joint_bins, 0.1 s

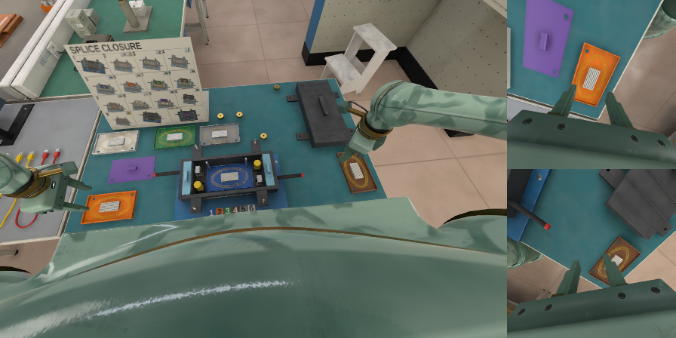R joints 69 74 -89 127 96 -90 31, 334 -324 146, 2 0 -100, 77 -64 1, 42. L joints 32 96 -63 115 97 -64 -40, 280 483 119, 0 -1 -100, -99 -14 0, 54. Torso joints 401. Base. Camera 104 -6 615, 40 -4 -92, -10 -99 0

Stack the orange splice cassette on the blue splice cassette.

128 128 128 128 128 128 128 98 125 123 125 122 123 133 120 126 128 128 128 128
